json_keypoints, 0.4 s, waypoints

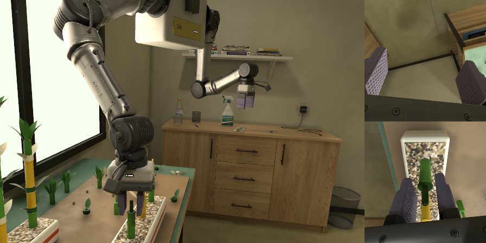R 360 -564 142, 1 0 -100, -78 -62 0, 28. L 273 264 309, 0 0 -100, 0 -100 0, 94. Base. Camera 758 -923 441, -58 79 -18, 80 60 4
{"right": {"points": [359.7, -562.9, 261.7, 379.1, -548.7, 141.8, 341.7, -578.3, 141.7]}, "left": {"points": [273.4, 263.7, 429.1, 273.4, 206.6, 309.1, 273.4, 320.6, 309.1]}, "base": [0.0, 0.0, 0.000]}

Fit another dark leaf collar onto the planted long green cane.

{"right": {"points": [305.1, -553.6, 316.9, 325.6, -537.9, 196.9, 285.1, -570.0, 196.9]}, "left": {"points": [273.3, 263.5, 428.8, 273.3, 206.5, 308.7, 273.3, 320.5, 308.8]}, "base": [0.0, 0.2, -0.001]}
